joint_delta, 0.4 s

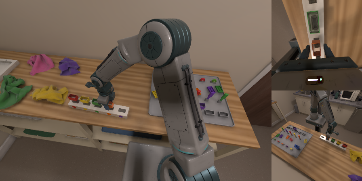R joints -29 36 28 110 -25 40 -14, 359 372 939, -1 0 -100, 100 -7 -1, 48. Torso joints 569. Base. Camera -3 161 1573, 60 9 -79, 15 -99 0

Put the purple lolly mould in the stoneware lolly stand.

R504493505499505507496500 B500500500
